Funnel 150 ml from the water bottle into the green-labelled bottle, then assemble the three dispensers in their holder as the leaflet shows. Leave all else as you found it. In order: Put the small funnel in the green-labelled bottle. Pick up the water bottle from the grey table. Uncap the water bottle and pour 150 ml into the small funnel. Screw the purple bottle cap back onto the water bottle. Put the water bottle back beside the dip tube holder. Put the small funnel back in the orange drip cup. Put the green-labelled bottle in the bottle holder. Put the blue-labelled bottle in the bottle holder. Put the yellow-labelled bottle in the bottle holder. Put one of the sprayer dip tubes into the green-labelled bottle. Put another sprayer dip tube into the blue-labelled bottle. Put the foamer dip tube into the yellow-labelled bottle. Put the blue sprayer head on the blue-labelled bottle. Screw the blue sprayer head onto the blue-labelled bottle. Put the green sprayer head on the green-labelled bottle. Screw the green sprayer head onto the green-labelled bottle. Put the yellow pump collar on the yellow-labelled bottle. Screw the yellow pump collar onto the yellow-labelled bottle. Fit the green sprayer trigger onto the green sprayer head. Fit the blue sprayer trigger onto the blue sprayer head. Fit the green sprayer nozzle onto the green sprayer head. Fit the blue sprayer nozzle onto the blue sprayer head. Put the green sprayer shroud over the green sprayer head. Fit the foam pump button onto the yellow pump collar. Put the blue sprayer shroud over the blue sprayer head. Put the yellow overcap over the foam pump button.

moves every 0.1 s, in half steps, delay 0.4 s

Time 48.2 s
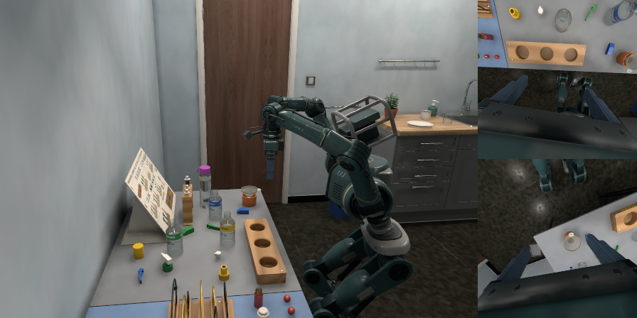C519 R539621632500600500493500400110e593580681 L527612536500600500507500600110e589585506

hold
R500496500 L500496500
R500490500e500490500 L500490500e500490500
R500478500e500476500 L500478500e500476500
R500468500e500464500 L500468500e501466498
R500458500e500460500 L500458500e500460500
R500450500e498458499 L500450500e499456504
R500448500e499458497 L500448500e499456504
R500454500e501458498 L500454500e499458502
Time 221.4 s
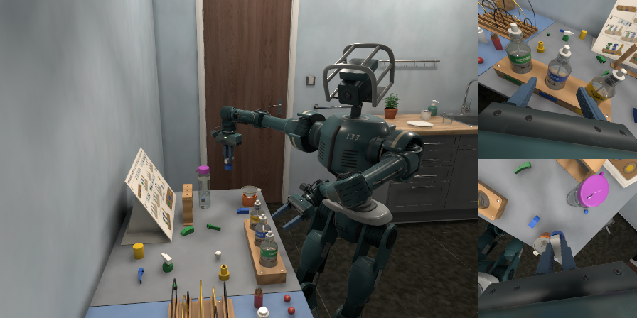C519 R488630615499600501413499550015e523594677 L534659527418547467463500593078e581603477

R530490405500420500500e453452426
R530490405500420500500e457458421
R530494405498422499500e462464417
R530496405498422499500
R529496402500422500500
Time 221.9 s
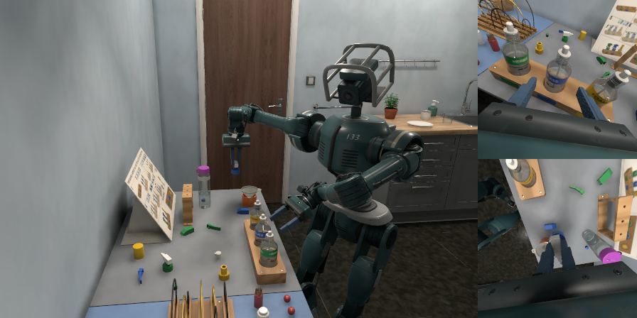C519 R496626590500600501402500478015e510584662 L532660527418547467463500593078e581603477

R530498400500420500500
R532500401500420500500
R534502402498420499500e489486401
R534504402497420501500e496488401
R534508405499422502500
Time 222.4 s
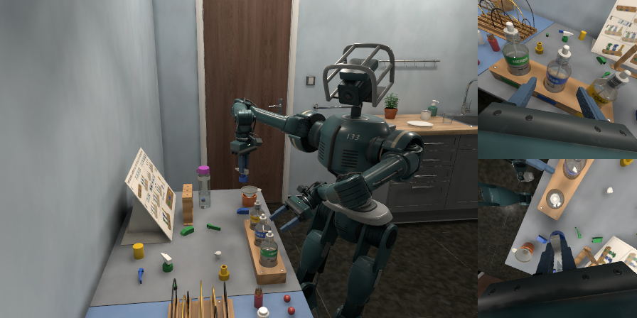C519 R504624565500600500442500418015e500574639 L532660527418547467463500593078e581603477

R536512409500422500500
R536518416498420499500
R535526429497422501500
R525540454499438502500
R515548477500456500500
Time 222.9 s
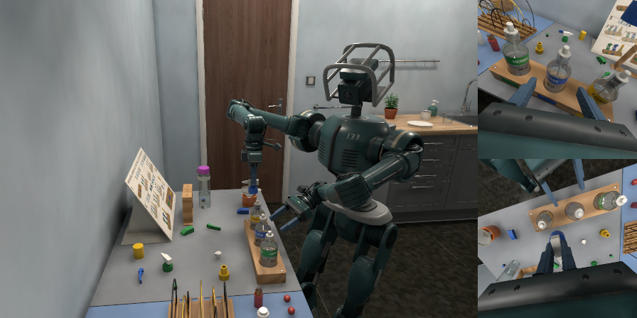C519 R512625539500600500513500401015e497572611 L532660527418547467463500593078e581603477

R506534492498476499500
hold
R499500502
hold
R499500502
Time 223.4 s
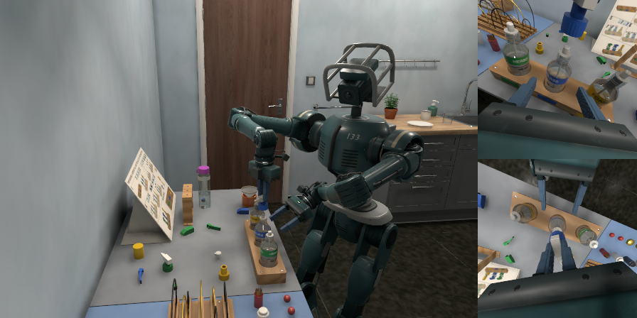C519 R520634523500600501567500426015e499577594 L532660527418547467463500593078e581603477

R498504506 L495500497
R499508509502500501500 L490502493498502499500
R500512507 L472512488
R501516503 L454524482e501500498
R500520500e501502498 L447530479e501506503
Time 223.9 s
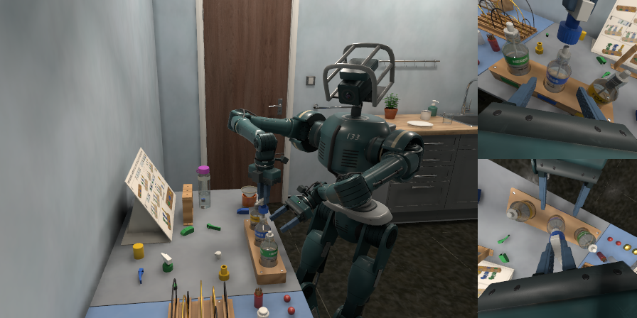C519 R520635523500600500570500429015e498578594 L532660527418547467463500593078e581603477

R500524500 L450528481500500500492e498504503
R500522500 L462524485e498504503
R500520500 L473518490
R500516500 L483510493
R500518500 L491504496500500500477
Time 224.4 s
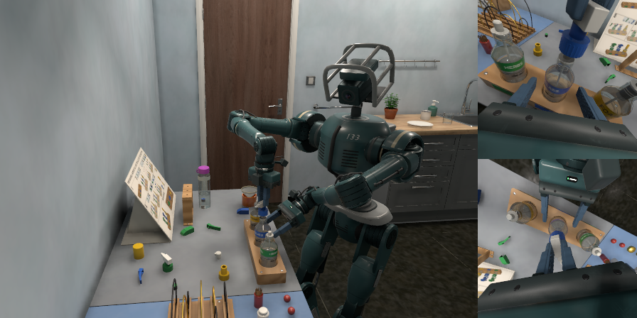C519 R520639524500600501570501428015e498579595 L524664523418547467463501593078e582603476

R500524500
R499526502
R499526502
hold
hold
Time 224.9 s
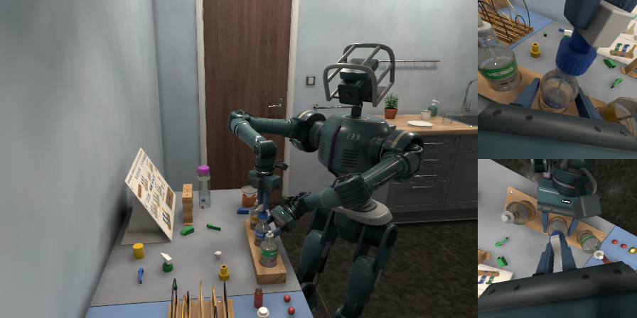C519 R520642524500600499570500429015e498581595 L517668521418547467463501593061e581604477

hold
R499512502
R499500502
R500496500
R501496498
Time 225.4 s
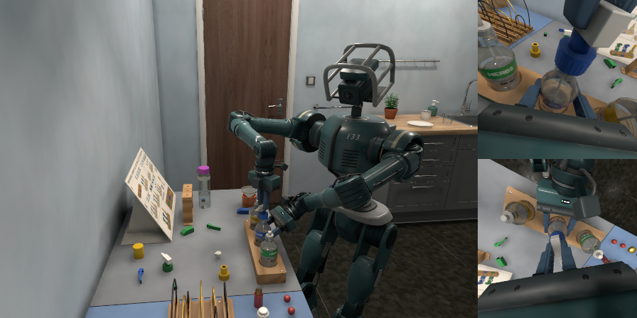C519 R520642524500600499570499429015e498581595 L517668521418547467463500593056e581604477

R501500498
R498506499
R500512500
R500516500
R500518500
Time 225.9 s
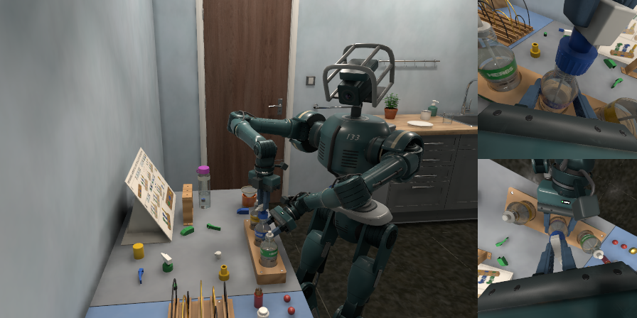C519 R520641524500600500570501429015e498580594 L517668521418547467463501593056e581604477

R500522500 L498502499500500500500
R500524500
hold
hold
R499510502
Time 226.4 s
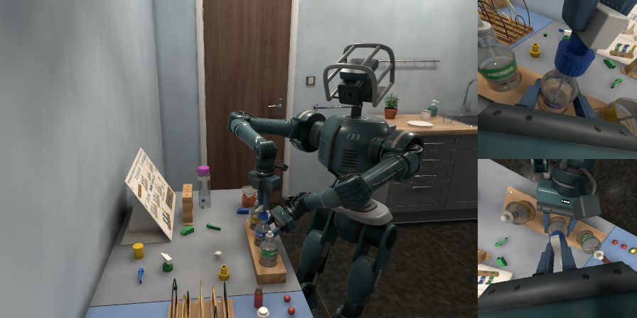C519 R520642524500600500570500429015e498581594 L517668521418547467463500593056e581604477

R500498500
R500496500
R501496498
R499500497
R499506497
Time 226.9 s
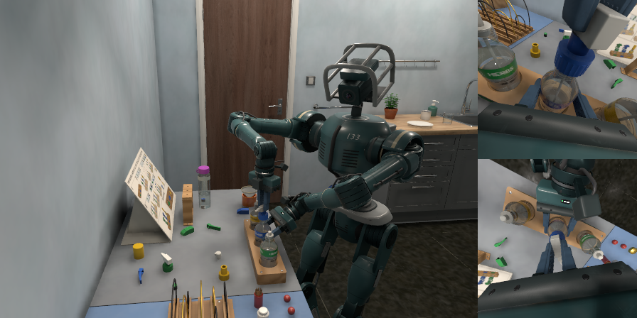C519 R520642524500600500570500429015e498581595 L517668521418547467463500593056e582604477

R500512500
R500514500
R500512500
R500510500
R500508500
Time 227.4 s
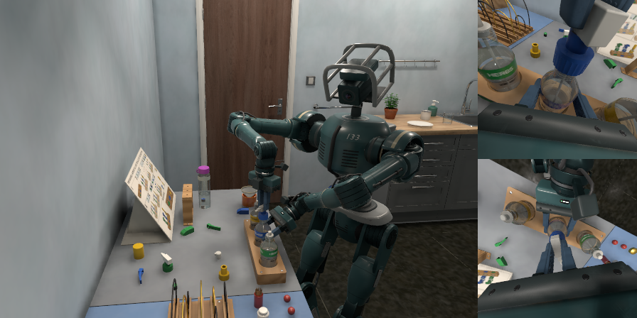C519 R520642523500600500570500429015e498581594 L517668521418547467463501593056e581604477

hold
hold
R500506500500514500500
R500502500500530500500
R500502500499552497500
